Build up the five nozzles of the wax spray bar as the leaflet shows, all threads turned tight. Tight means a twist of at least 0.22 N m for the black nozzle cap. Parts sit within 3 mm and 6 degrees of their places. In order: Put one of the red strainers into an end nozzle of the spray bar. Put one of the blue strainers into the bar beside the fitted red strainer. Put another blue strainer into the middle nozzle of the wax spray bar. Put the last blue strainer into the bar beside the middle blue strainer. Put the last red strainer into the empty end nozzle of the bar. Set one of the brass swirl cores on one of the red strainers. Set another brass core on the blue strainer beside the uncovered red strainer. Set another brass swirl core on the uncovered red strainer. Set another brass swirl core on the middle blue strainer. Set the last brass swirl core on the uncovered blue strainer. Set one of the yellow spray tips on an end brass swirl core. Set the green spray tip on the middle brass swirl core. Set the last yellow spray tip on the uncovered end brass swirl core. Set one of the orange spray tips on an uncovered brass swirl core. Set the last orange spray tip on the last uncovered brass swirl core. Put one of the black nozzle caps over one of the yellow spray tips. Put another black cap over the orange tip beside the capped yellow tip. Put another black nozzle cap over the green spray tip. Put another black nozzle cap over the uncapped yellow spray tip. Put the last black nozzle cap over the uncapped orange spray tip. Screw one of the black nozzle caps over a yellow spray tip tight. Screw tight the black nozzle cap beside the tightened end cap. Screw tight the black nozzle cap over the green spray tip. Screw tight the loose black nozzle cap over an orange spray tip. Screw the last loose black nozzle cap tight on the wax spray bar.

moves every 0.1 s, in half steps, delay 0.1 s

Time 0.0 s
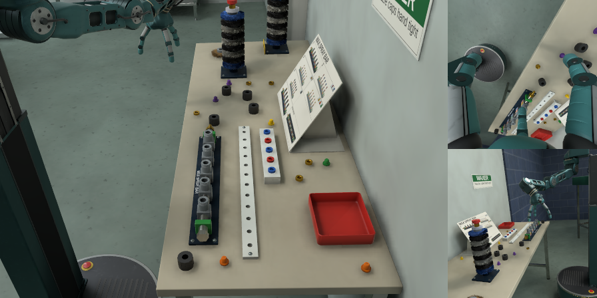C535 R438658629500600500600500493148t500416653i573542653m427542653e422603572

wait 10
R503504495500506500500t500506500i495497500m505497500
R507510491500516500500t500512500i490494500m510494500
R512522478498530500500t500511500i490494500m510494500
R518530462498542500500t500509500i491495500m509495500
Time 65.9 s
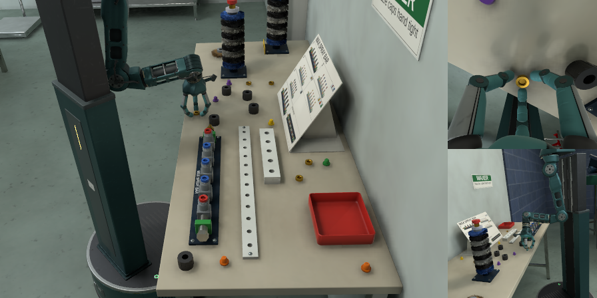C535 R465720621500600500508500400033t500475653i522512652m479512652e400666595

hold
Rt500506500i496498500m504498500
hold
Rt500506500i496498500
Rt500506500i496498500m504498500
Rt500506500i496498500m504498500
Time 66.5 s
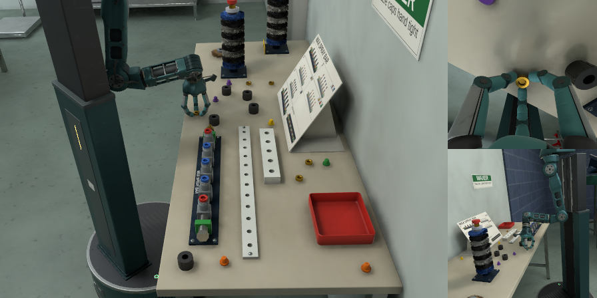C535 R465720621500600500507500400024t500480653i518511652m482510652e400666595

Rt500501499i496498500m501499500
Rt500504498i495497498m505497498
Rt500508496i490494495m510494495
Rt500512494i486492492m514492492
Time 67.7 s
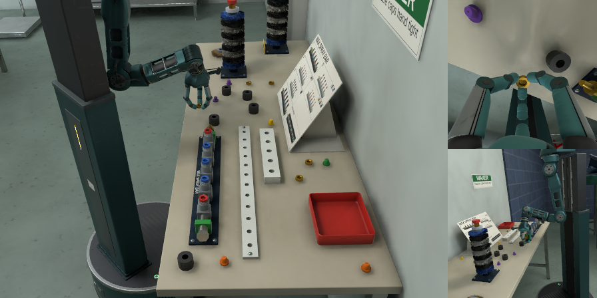C535 R470707615501600501487501401018t500484652i516509652m484509652e403666597

R548440402498562500500
R539444396498562500500
R530446391498560500500
R517446386498560500500
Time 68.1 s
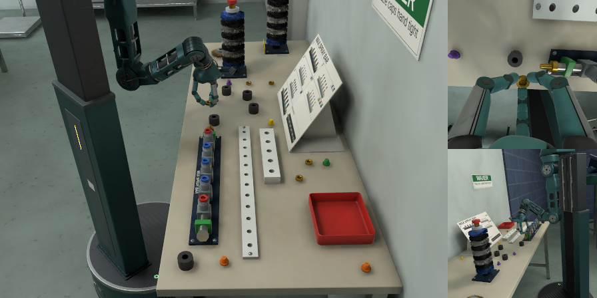C535 R479695596500600501447501415018t500484652i516509652m484509652e414667598

R508448381498560500500
R498458381498558500500
R489472386498554500500
R484496405498546500500
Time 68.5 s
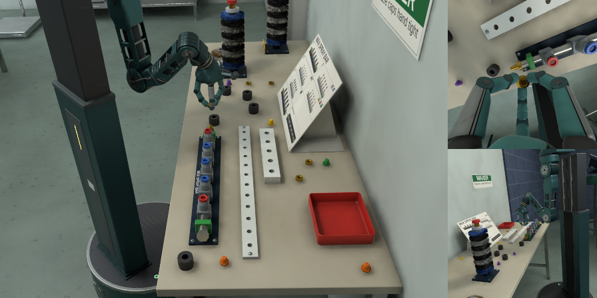C535 R481684572500600501417501444018t500484652i516509652m484509652e424667592

R485522434498536500500
R490536463498524500500
R493536485
R499524496498504500500
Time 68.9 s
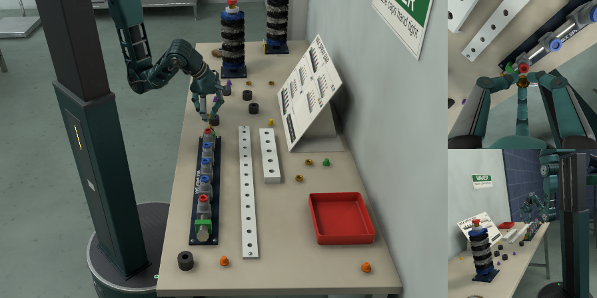C535 R478687557500600501405501469018t500484652i516509652m484509652e423667590

hold
hold
hold
hold
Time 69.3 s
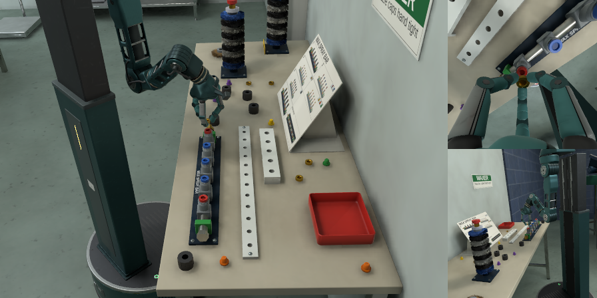C535 R478690557500600500404500470018t500484652i516509652m484509652e422667592

hold
R500502502
R502506502
R502510502
R502512500
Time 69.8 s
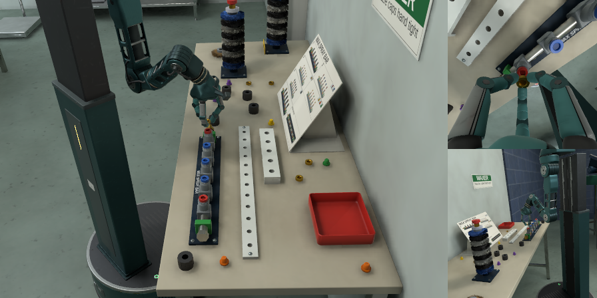C535 R478691557500600500405500470018t500484652i516509652m484509652e422667592

R502512500
R500512500
R500512502
R500512500
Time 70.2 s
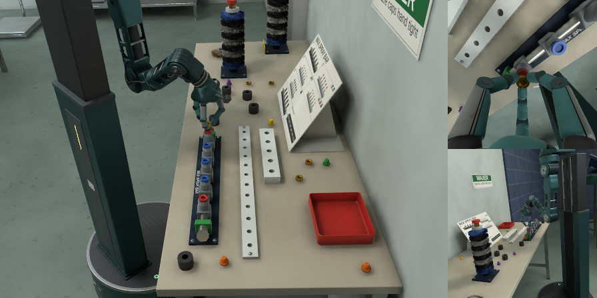C535 R479693557500600500405500470018t500484652i516509652m484509652e421667593

R500512500
R500512500
R500512500
R500512500
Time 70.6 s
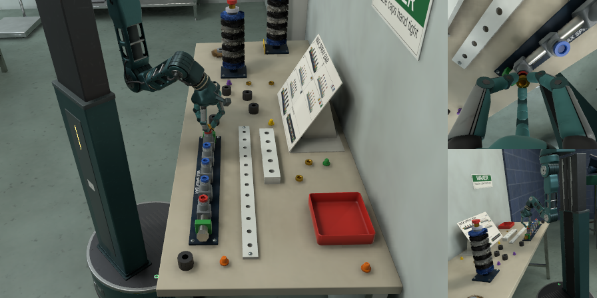C535 R479696557500600500405500470018t500484652i516509652m484509652e420667594

R500512500
R500508500
R500504500
hold
